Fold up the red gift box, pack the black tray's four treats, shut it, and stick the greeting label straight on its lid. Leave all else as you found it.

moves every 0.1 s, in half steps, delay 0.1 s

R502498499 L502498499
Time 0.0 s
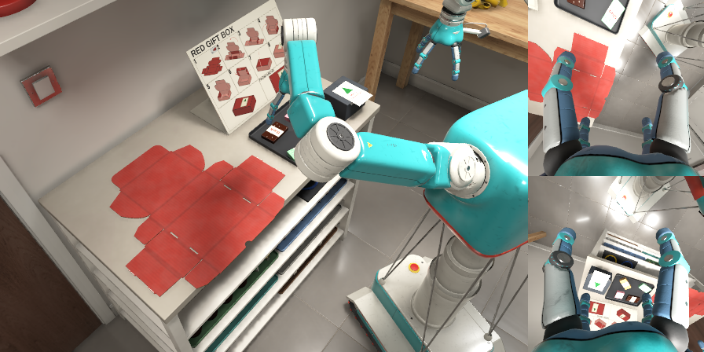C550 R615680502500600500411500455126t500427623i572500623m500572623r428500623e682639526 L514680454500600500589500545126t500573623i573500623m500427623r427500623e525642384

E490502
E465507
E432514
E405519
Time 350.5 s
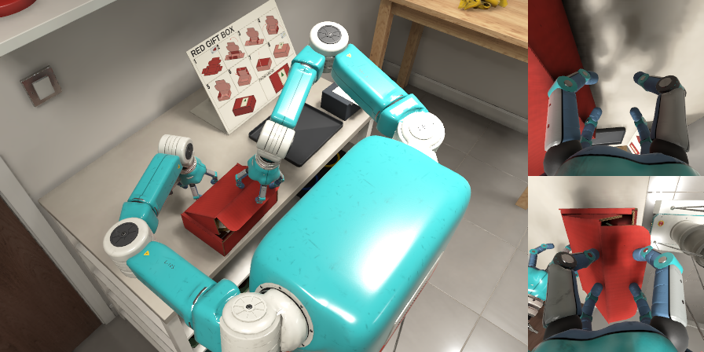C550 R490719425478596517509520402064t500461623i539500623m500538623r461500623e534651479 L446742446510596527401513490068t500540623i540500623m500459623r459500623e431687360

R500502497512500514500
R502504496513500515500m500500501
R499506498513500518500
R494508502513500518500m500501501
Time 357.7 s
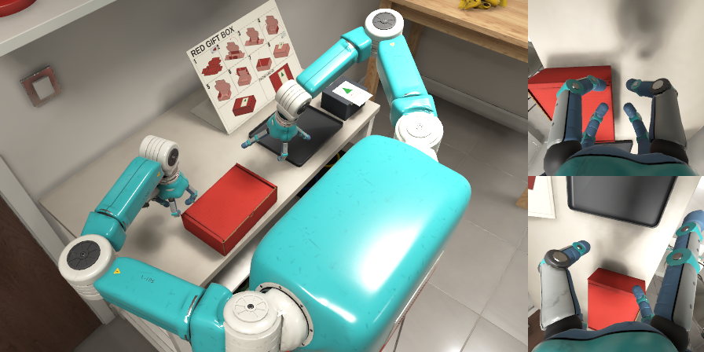C550 R504722469480595523525527407083t500448623i595500610m500545623r404500609e574652494 L437726415499600507401500489043t500529622i528500622m500473622r473500622e418674342

R547488589518488506500t500508500m500488500 Lt500501500
R555492584517486504500t500508500m500488500
R565494576515486506500t500511500m500495500 Lm500499500r499500500
R572496570516486507500t500512500m500495500 L502498499
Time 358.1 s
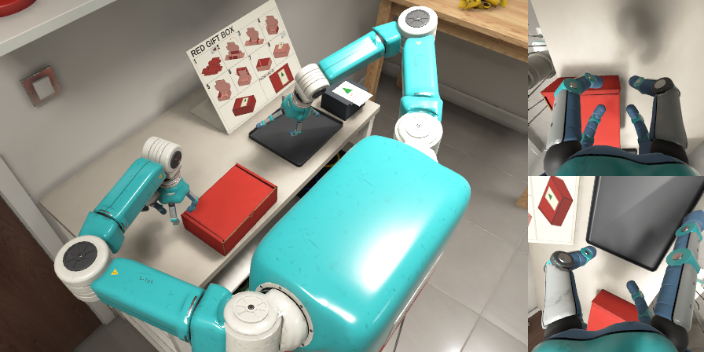C550 R514720489474591531533539414060t500458623i595500610m500531623r404500609e594650493 L437725412497600503401497489051t500533623i532500623m500468623r468500623e418673341

R580498563519484507500t500513500m500496500
R586500555518484506500t500503499m500494498
R591504546518486506500t500513495i499500500m500479491r502500502
R593506539518486506500t500504499i501500499m500495499r501500500
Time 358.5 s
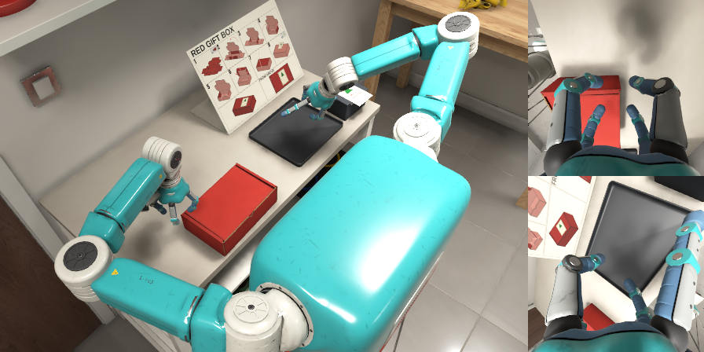C550 R531720503465585539540551424041t500471623i595500610m500525623r404500609e618650484 L437726412497600503401497489052t500533623i532500623m500467623r467500623e418673341

R597506534516486507500t500514496i499500500m500486494r502500501
R598506529516486507500t500498502i503500497m500510504r499500499
R600508528518484506500t500497502r498500498e562486421
R598508529518484506500r498500498e550488426 L502498499
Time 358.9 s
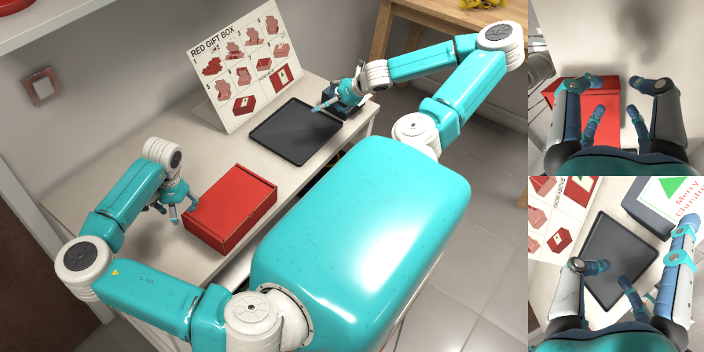C550 R552721511457578546545563436019t500481620i592500612m500513619r408500612e636647467 L437726412497600503401497489052t500533623i532500623m500467623r467500623e418673341

R595508529516486507500r497500497e536486438
R593508526515488506500
R580506524511492504500i502500498r494500495
R566504520504496502500
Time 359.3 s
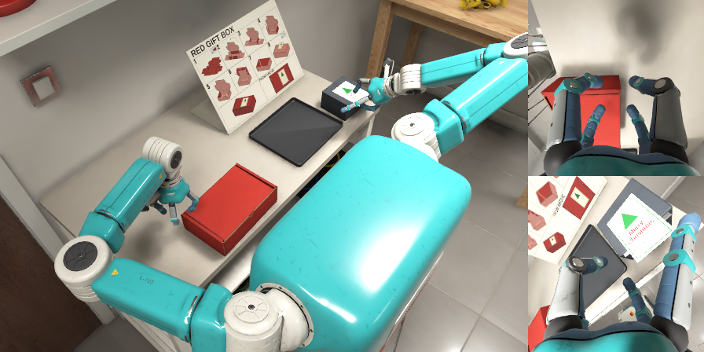C550 R573724517448570550549572450035t500476623i592500612m500524623r408500612e645643453 L437725412497600503401497489052t500533623i532500623m500467623r467500623e418673341

R554502517501498502500r497500497
R549502514i502500498r498500498
R535500510
R517498504r498500498
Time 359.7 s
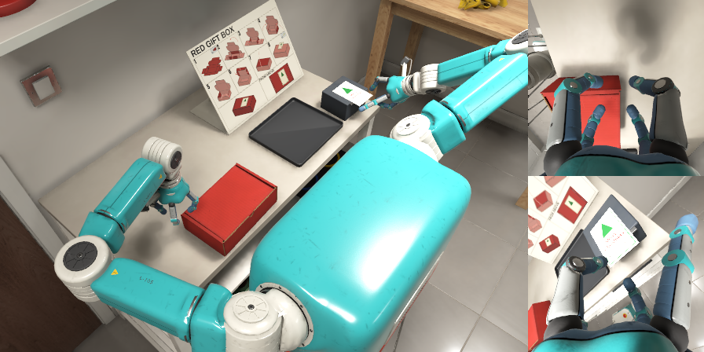C550 R586725521446568550549573453035t500475623i591500613m500524623r406500610e643638451 L437726412497600503401497489052t500533623i532500623m500467623r467500623e418673341

Rr497500497
R500498500i504500497
hold
Rr498500498
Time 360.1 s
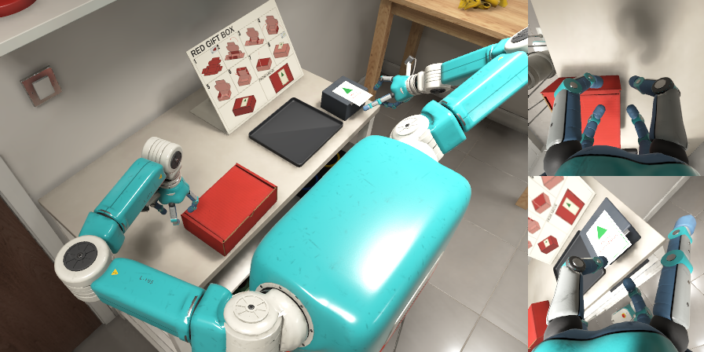C550 R588725522446568550549573453035t500475623i590500614m500524623r406500610e643637452 L437726412497600503401497489052t500533623i532500623m500467623r467500623e418673341

R500500500i503500497
R492518506i503500497
R485536513i503500497
R479542518r497500497
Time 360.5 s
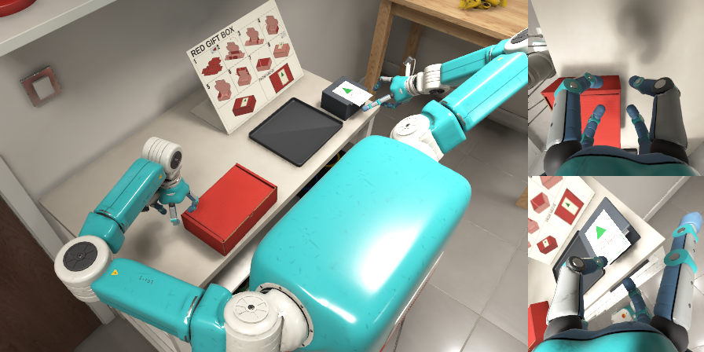C550 R587726522446568550549573453035t500475623i593500611m500524623r406500611e643639453 L437726412497600503401497489052t500533623i532500623m500467623r467500623e418673341

R479538518
R476524518500498500500r498500498
R477510519
R480504520
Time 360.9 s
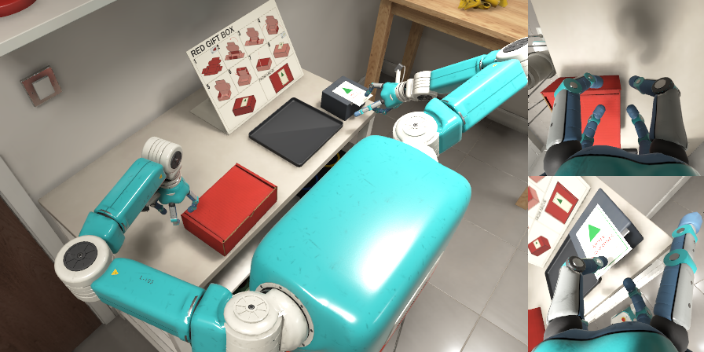C550 R582735527446568550549574453035t500475623i593500611m500524623r406500611e644650459 L437726412497600503401497489052t500533623i532500623m500467623r467500623e418673341

R481500518
R488498510r498500498
R497496503
hold
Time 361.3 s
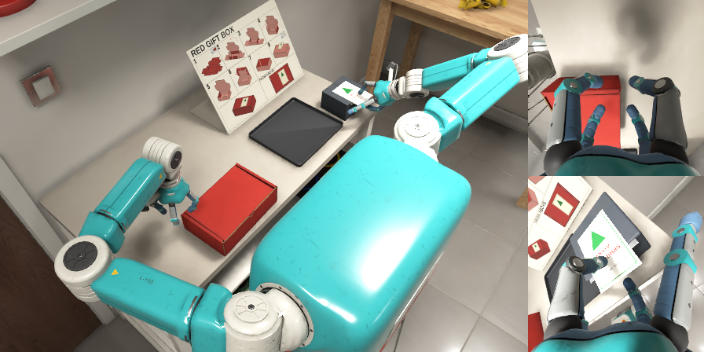C550 R578736531446568550549573453035t500475623i593500611m500524623r407500611e642651463 L437726412497600503401497489052t500533623i532500623m500467623r467500623e418673341

Rr498500498
Rt500504500m500497500r496500497
Rt500505500m500496500
Rm500496500
Rt500505500m500496500
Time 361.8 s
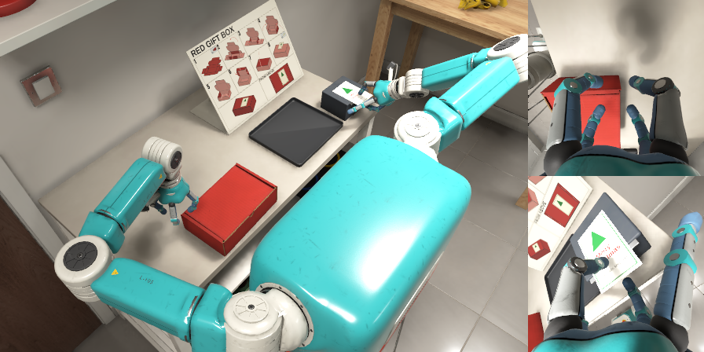C550 R578736531446568550549573453033t500477623i593500611m500523623r407500612e642651463 L437726412497600503401497489052t500533623i532500623m500467623r467500623e418673341

Rt500505500m500496500
Rt500505500m500496500
Rt500505500m500495500
Rt500505500m500495500
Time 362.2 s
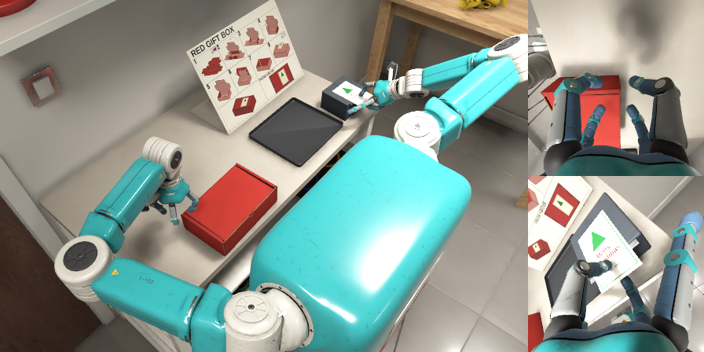C550 R578736531446568550549573453020t500484623i593500611m500518623r405500610e642651463 L437726412497600503401497489052t500533623i532500623m500467623r467500623e418673341

Rt500505500m500495500
Rt500505500m500495500
Rt500505500m500495500
Rt500505500m500495500
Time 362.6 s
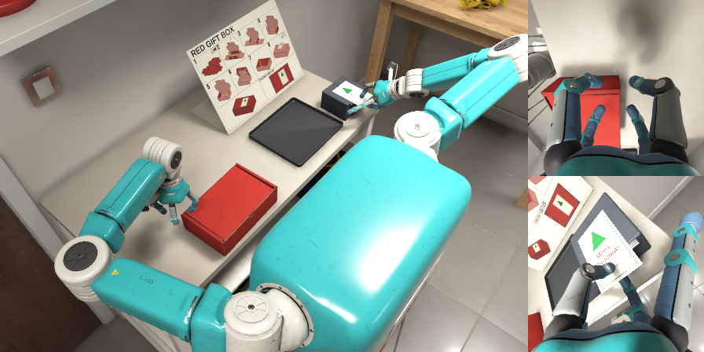C550 R578736531446568550549573453009t500490623i593500611m500513623r405500610e642651463 L437726412497600503401497489052t500533623i532500623m500467623r467500623e418673341

Rt500500499m500495500
Rt500499500m500495500
Rm500494499
Rt500504499m500496498
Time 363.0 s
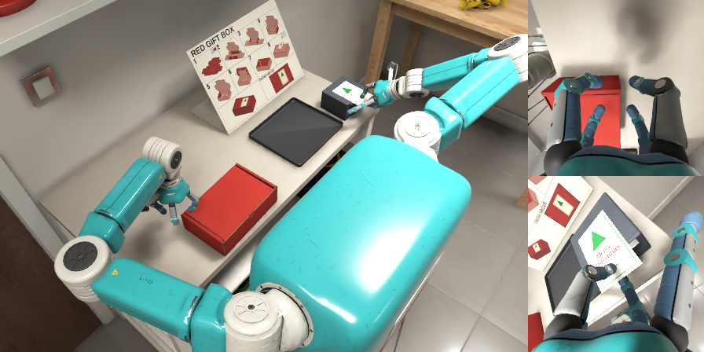C550 R578736530446568550549573453004t500491623i593500611m500508624r405500610e642651463 L437726412497600503401497489052t500533623i532500623m500467623r467500623e418673341

Rt500509496i501500499m500491494r501500500
Rt500512493i498500502m500486490r503500503
Rt500512493i495500504m500485490r505500504
Ri495500504m500485490r505500504
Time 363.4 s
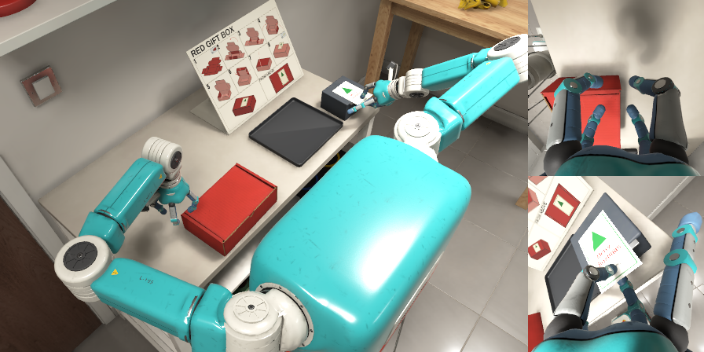C550 R578736531446568550549574453000t500493623i592500612m500506623r408500612e642651463 L437726412497600503401497489052t500533623i532500623m500467623r467500623e418673341

Ri495500504r505500504
Ri496500503m500485491r505500503
hold
R502498499
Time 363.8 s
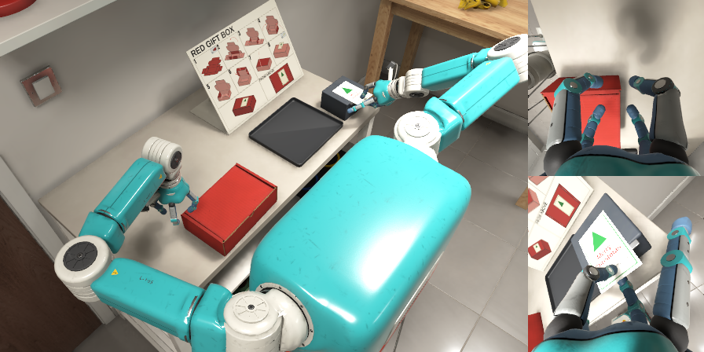C550 R578736531446568550549574454000t500494623i587500616m500506622r413500616e642651463 L437726412497600503401497489052t500533623i532500623m500467623r467500623e418673341

R500486500i499500501r505500503
R500474500
R498470501t500511493m500487491r506500503
R498466501
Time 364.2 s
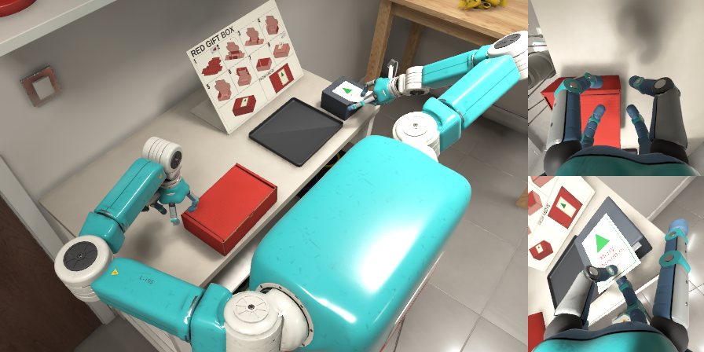C550 R578733531446568550549573453000t500494623i585500618m500504622r418500619e641648463 L437726412497600503401497489052t500533623i532500623m500467623r467500623e418673341

R498460504t500511493m500490493
R494456505r503500501
R492454506
R491450508e471454496
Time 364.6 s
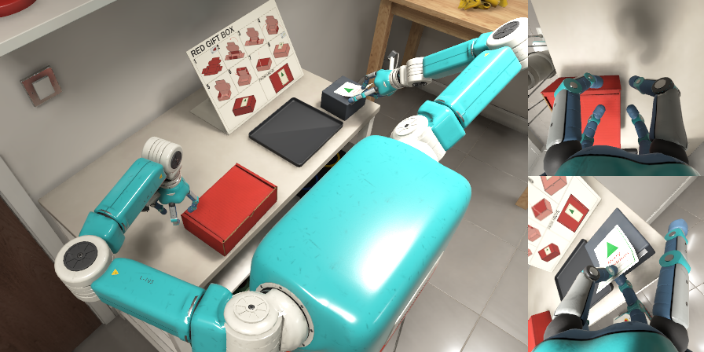C550 R577727532446568550549573453000t500495622i585500618m500503621r422500621e637640462 L437726412497600503401497489052t500533623i532500623m500467623r467500623e418673341

R494448508e467450492
R495444504e467450486
R500438500e466446479
R505440496e468448475
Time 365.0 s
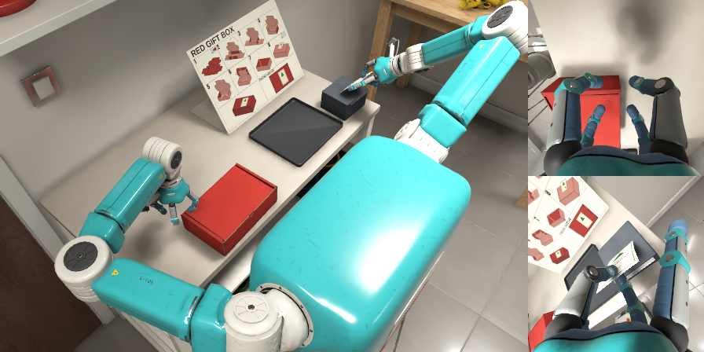C550 R575716533446568550549573453000t500495622i585500618m500503621r424500622e630629460 L437726412497600503401497489052t500533623i532500623m500467623r467500623e418673341

R505462496e480470483
Rt500511493m500490494e495490494
hold
hold
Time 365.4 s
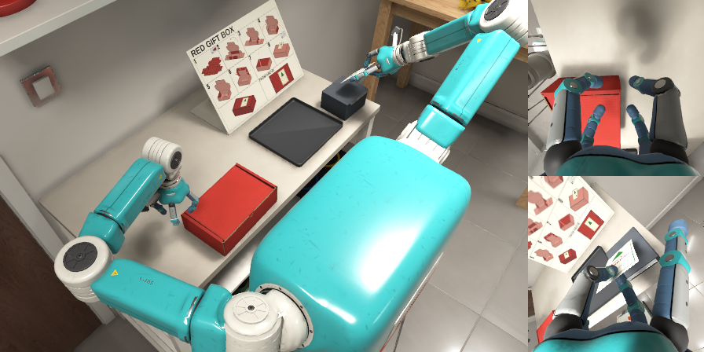C550 R576707533446568549550573453000t500495622i585500618m500503621r424500622e626622457 L437726412497600503401497489052t500533623i532500623m500467623r467500623e418673341

R463496479
R427496460
R413496453499498498500
R413496453497498497500
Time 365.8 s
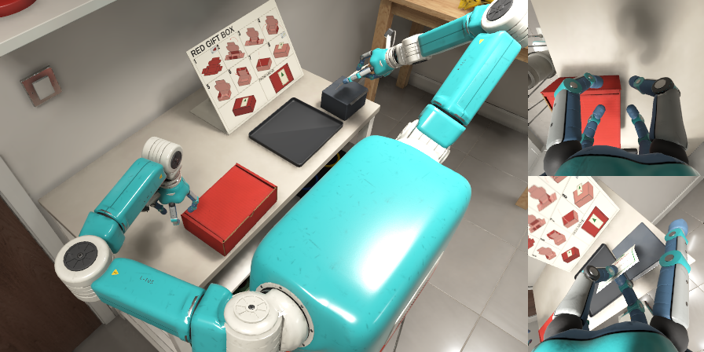C550 R568707529446568550549573453000t500495622i585500618m500503621r424500622e627623457 L437726412497600503401497489052t500533623i532500623m500467623r467500623e418673341

R416498453t500512493m500491495
R416498453499498498500e500528531
R414496455e498538541
R417498455499498498500e496552551
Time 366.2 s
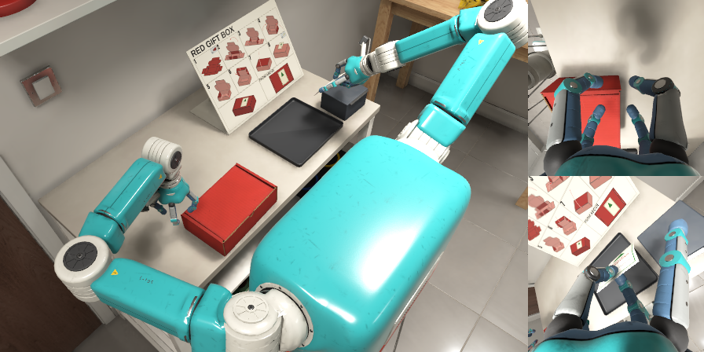C550 R548707518447570548551572453000t500495622i585500618m500504621r424500622e626626461 L437726412497600503401497489052t500533623i532500623m500467623r467500623e418673341

R424498460499498498500e499568558
R432496463499498498500e505598564
R438496464e501640572
R437498456499498498500e480666575
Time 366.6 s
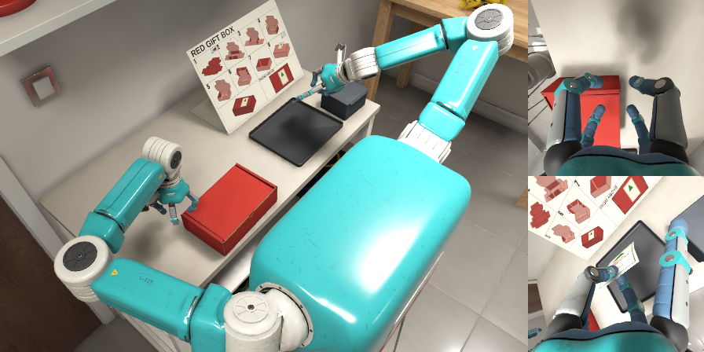C550 R531707509447571547553571453000t500495622i585500618m500504622r424500622e626642474 L437726412497600503401497489052t500533623i532500623m500467623r467500623e418673341

R428496449499498498500e442648570
R426498440497498497500e410618561 Le500502500
R426498434
R432498429499498498500
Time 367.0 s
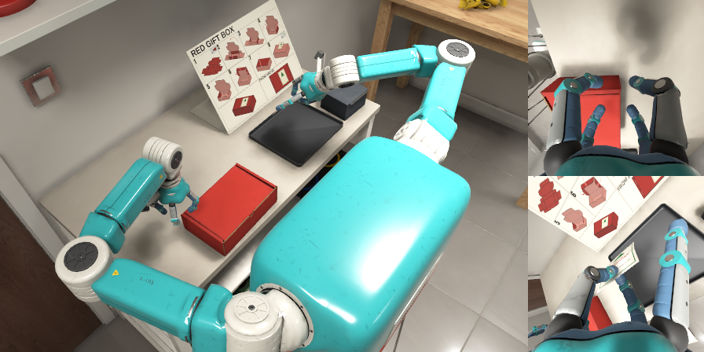C550 R516706499447572545554570453000t500495622i585500618m500504622r424500622e615673489 L437726412497600503401497489052t500533623i532500623m500467623r467500623e418673341

R438500424499498498500
R444500422497498497500
R447500419497498497500
R452500415497498497500
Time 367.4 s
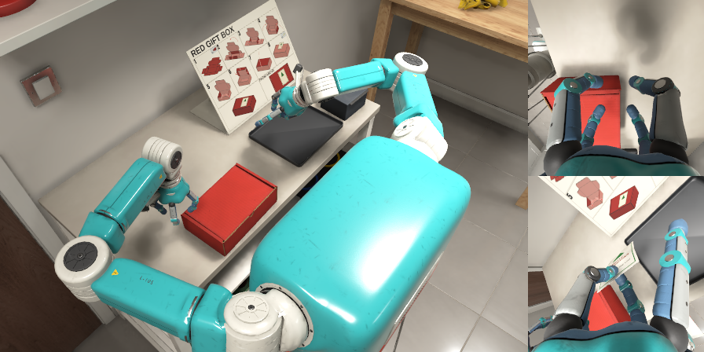C550 R502707483448573543556568453000t500495622i585500618m500504622r424500622e590685495 L437726412497600503401497489052t500533623i532500623m500467623r467500623e418673341

R455500413
R458498413499498498500e391488485
R459500411499498498500e398458484
R460500413497498497500e400442478
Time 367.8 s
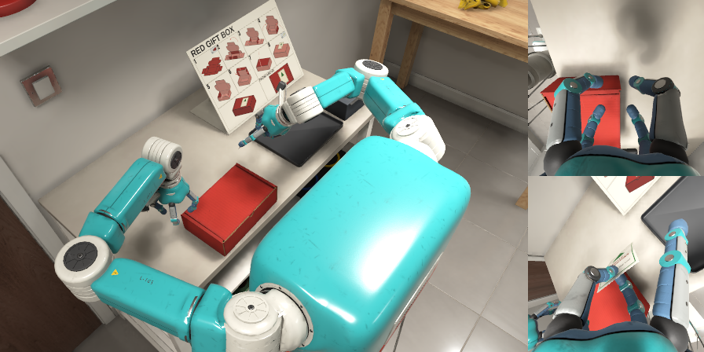C550 R491707464448575542558566452000t500495622i585500618m500504622r424500622e564687494 L437726412497600503401497489052t500533623i532500623m500467623r467500623e418673341

R462500415497498497500t500512492m500491496e406438472
R464500423e415442465
R467500433e427450460
R472500442e439458462
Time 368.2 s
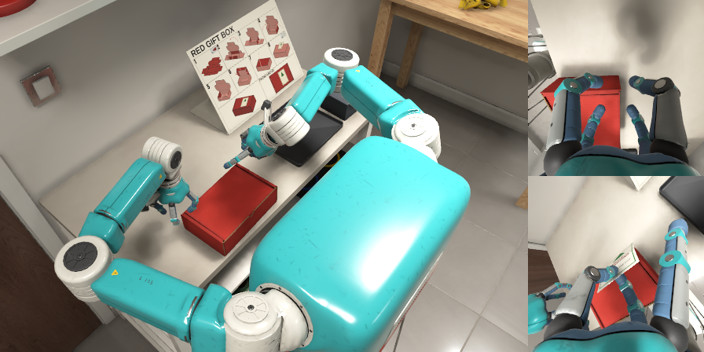C550 R482708446449576541559565452000t500495622i585500618m500504622r424500622e543674487 L437726412497600503401497489052t500533623i532500623m500467623r467500623e418673341

R476500450e449464465
R478502453e456468467
R481498459e463470469
R489500475e480482483
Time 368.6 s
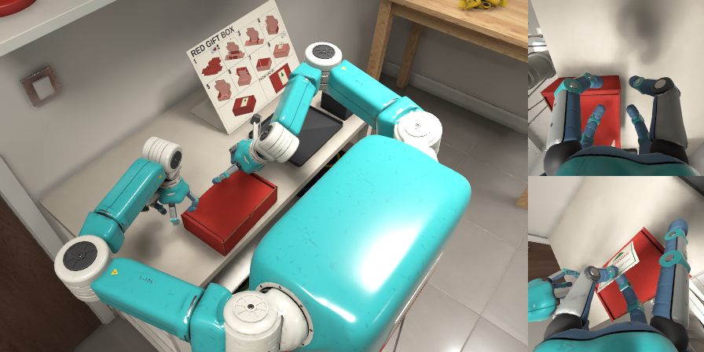C550 R476708434449576540559565452000t500495622i585500618m500504622r424500622e531665479 L437725412497600503401497489052t500533623i532500623m500467623r467500623e418672341

hold
hold
hold
R506514498500496500500
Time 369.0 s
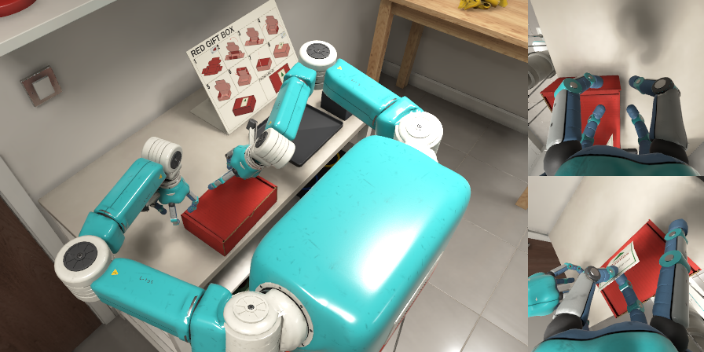C550 R474709431449576540559565452000t500495622i585500618m500504622r424500622e529662476 L437726412497600503401497489052t500533623i532500623m500467623r467500623e418673341

R509534495
R510540494500496500500
R512536492
R515532490
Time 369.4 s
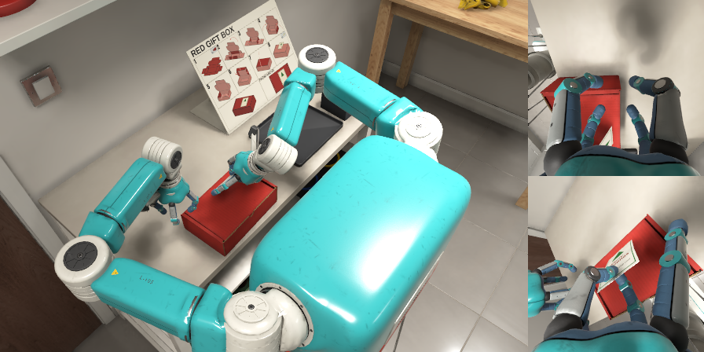C550 R475714431448576539560565453000t500495622i585500618m500504622r424500622e529666477 L437726412497600503401497489052t500533623i532500623m500467623r467500623e418673341

R515530487t500509494m500484489 L504496502
R517528486 L517498523
R520524486m500483489 L532498547498498501500
R518522487t500510494m500485490 L538496557
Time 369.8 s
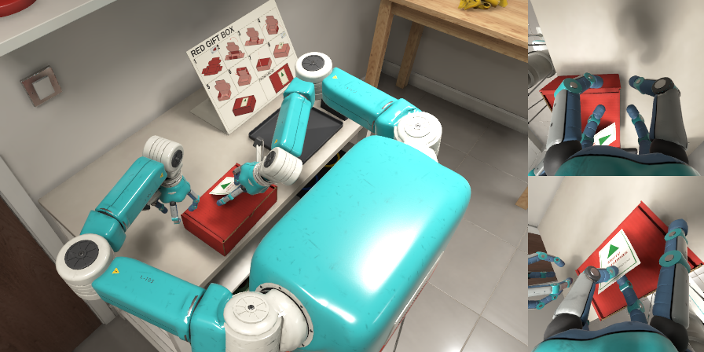C550 R479722428448576538561565454000t500496622i585500618m500505623r424500622e527671476 L439726414497600503401497489052t500533623i532500623m500467623r467500623e419673343

R518522487e490506488 L538496557
R515520487e488496486 L535496557
R512516490e491498489 L538498557
R509510495e495498494 L548506554
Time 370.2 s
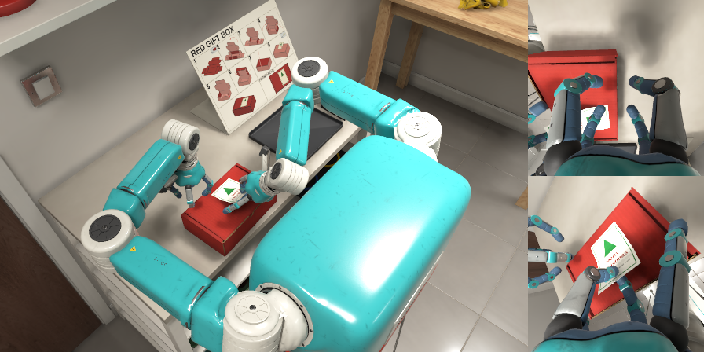C550 R482727425448576538561565454000t500496622i585500618m500505622r424500622e525673474 L446726427497600502401497488052t500533623i532500623m500467623r467500623e426673357

L556514547
L555518540
L548520535
L531522521
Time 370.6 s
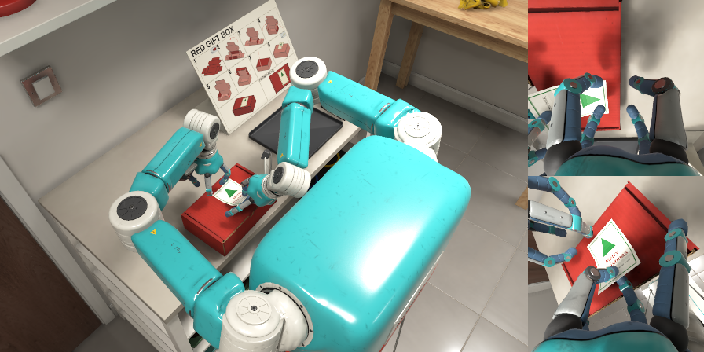C550 R483729425448576538561565454000t500496622i585500618m500505622r424500622e525672473 L457729437497600501401497488052t500533623i532500623m500467623r467500623e436674368

L512522505
R500498497 L503522497
L503520497
hold
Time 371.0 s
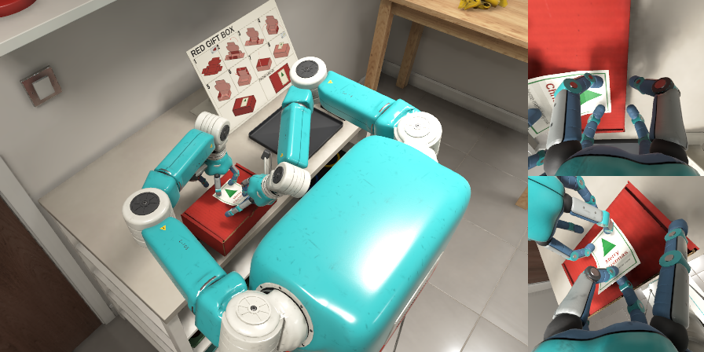C550 R483729425448576538561565454000t500496622i585500618m500505622r424500622e525672473 L461734440497600502401497488052t500533623i532500623m500468623r467500623e439677371

L500512497i501500501
L500512497
Lm500498502
Rt500507496m500489494 L500512497501500502500
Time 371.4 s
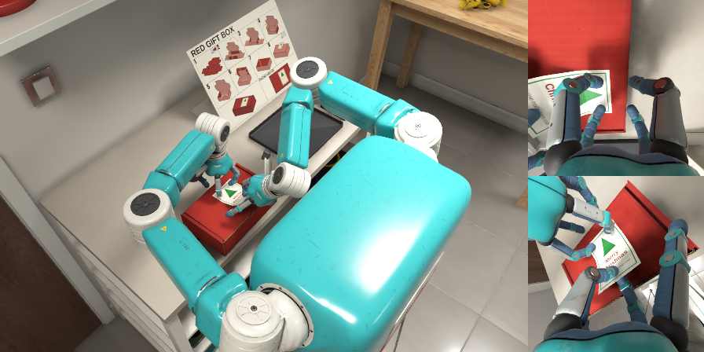C550 R483729425448576538561565454000t500496622i585500618m500505622r424500622e525672473 L462734440497600502401497488051t500533623i532500622m500468622r467500623e440677371

R502496499500500497500t500503499m500496498 Li502500502
R503496497499500496500t500499500m500501500 Lm500497502
R503498497494500492500t500498500m500502500
R505498496490500488500t500496499m500503499
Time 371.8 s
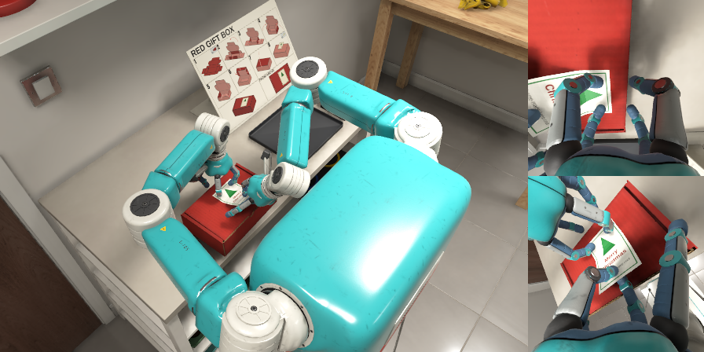C550 R483729425449577538562564454000t500496622i585500618m500506623r424500622e525672473 L462734440497600502401498488051t500533623i532500622m500469622r467500623e439677371

R511498491487500485500t500496500m500504499 Lm500496502
R518498484486500480500t500489501i505500496m500512499r490500495
R523496483486500480500t500490501i508500494m500513499r488500494 Li503500502
R524494482484500482500t500492501i509500493m500513500r488500493 Lm500497502
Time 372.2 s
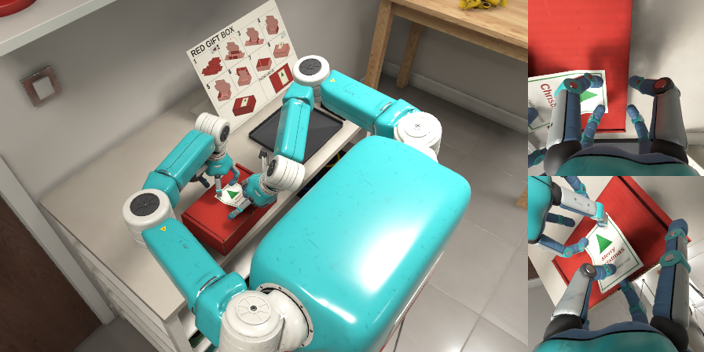C550 R485730423457584532567554449004t500491622i585500618m500509623r424500622e526672475 L462734440498600502401498488052t500533623i532500623m500468623r467500623e439677371

R523496481484500482500i507500494m500511500r489500492
R520498483487500482500i504500496r491500493
R520498486491500486500i503500497r493500494
R518498487494500490500i502500498m500501501
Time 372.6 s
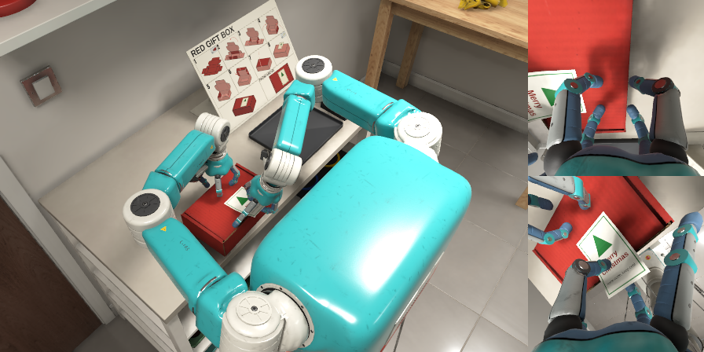C550 R490730419471593522574536444028t500482623i593500611m500524622r408500612e527673476 L462734440497600502401498488052t500533623i532500623m500467623r467500623e439677371

R511498491i502500498m500499501
R503498497m500497501
Ri504500496m500496500
Rm500496500r499500500 Lm500497501
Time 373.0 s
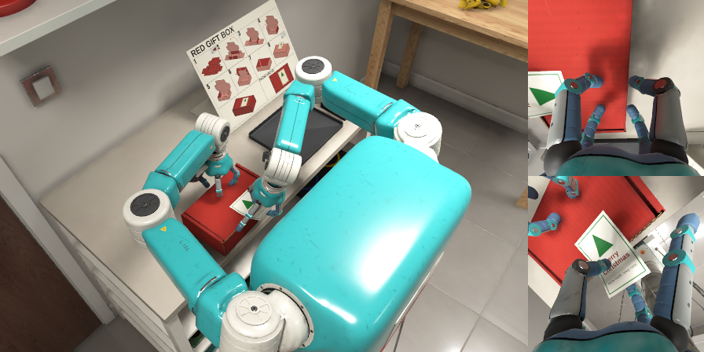C550 R493730417475595519576531443029t500482623i592500613m500524623r405500609e527673476 L462734440497600502401498488052t500533623i532500623m500467623r467500623e439677371

Rm500496500 Li503500501
hold
R498498501m500497500
hold
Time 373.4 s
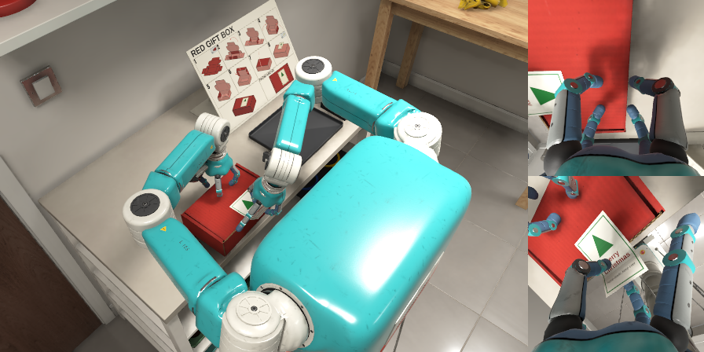C550 R493730417475595519576531443025t500482623i592500612m500520623r403500608e527673476 L462734440497600502401498488052t500533623i532500623m500467623r467500623e439677371

R498498501
hold
hold
Li504500501
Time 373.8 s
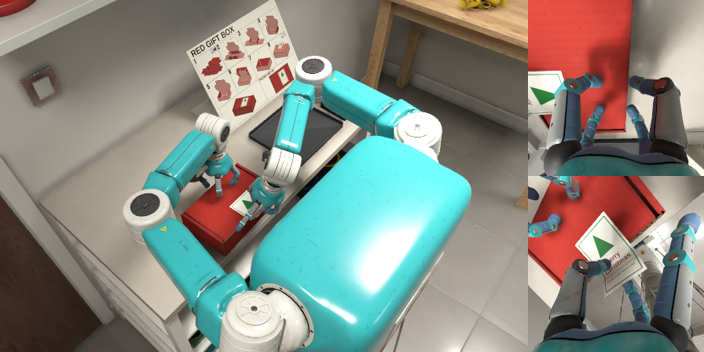C550 R493730417475595519576531443023t500482623i592500612m500518623r404500608e527673476 L462734440497600502401498488052t500533623i532500623m500467623r467500623e439677371

R500498500500500503500t500505500 L499500498
R500498500504500507500 L496480498
R502498499509500511500t500505500 L485466489
R503498497512500514500t500505500 L467466467i498500499m500501499
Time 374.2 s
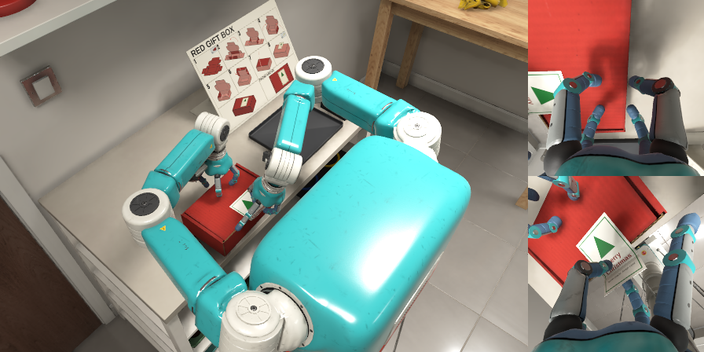C550 R492730417473594520575534443019t500485623i592500612m500518623r404500608e527673476 L461733440497600502401497488054t500533623i535500624m500465624r467500623e439676371

R503500497512500514500t500505500 L453474451m500502499
R503500497512500514500t500505500 L448482445m500502499
R502500499510500515500t500505500 L447486443
R502498499509500514500t500505500e487492485 L447488443i499500500
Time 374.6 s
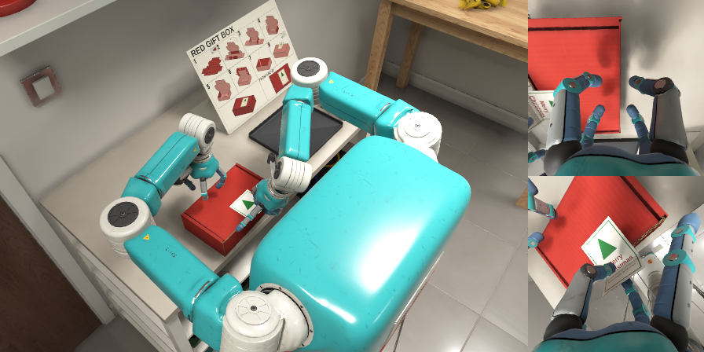C550 R493730417463589528571546447013t500491623i592500612m500517623r404500608e524673473 L452727431496600503401497488053t500533623i534500623m500466623r467500623e430673362

R502498499509500511500t500503499m500500501e486480486 L458490457
R502498499508500509500t500503497i503500497m500495498r501500501 L482494479
Rt500506495i501500499m500490495r503500503e492488491 L498496494
R503500500501500502500t500508494i498500502m500485492r505500504
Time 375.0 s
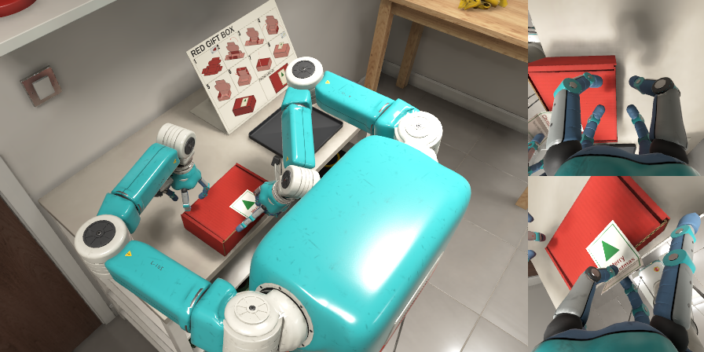C550 R492730417456583533566555450006t500496622i592500612m500515623r404500609e522670470 L443726422496600503401497488053t500533623i533500623m500467623r467500623e423673352

Ri496500503m500489494r506500505
Ri496500503r505500504
Ri496500503m500492496r505500504
Ri496500503r505500504
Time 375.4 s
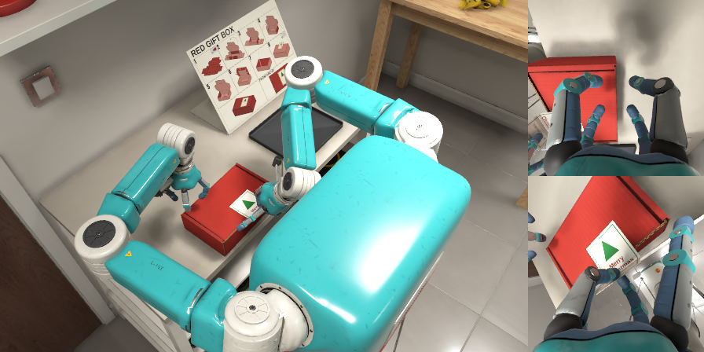C550 R493730417455583534566556450000t500499620i588500615m500510620r409500613e521669469 L443726422496600502401497488053t500533623i533500623m500467623r467500623e423672352

Ri497500502r505500504
Rr503500502
hold
Rr501500500
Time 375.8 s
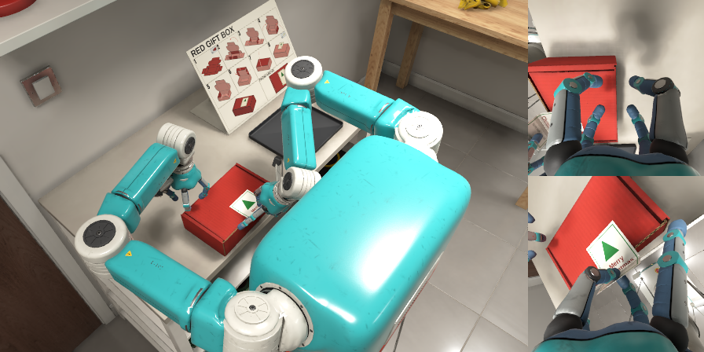C550 R493730417455583534566556450000t500499619i584500618m500509620r415500617e521669470 L443726423496600502401497488053t500533623i533500623m500467623r467500623e423672352

Rr502500501
Rr503500502
Rr504500502
hold
R502496499r502500501
R500488500501500502500r502500501e497482497
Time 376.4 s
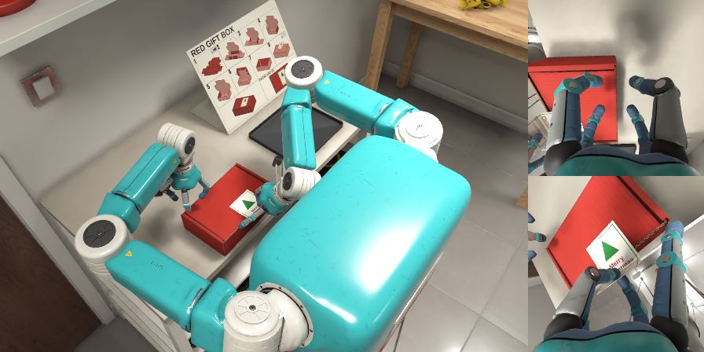C550 R493730417455583534566556450000t500499619i582500619m500509620r419500620e521669470 L443726423496600502401497488053t500533623i533500623m500467623r467500623e423672352

R498480501503500503500r503500501e496468493
R497476503504500505500r502500501e498468494
R495476504502500506500r502500501e502470499
R494478505501500504500t500505497r502500501e504472502
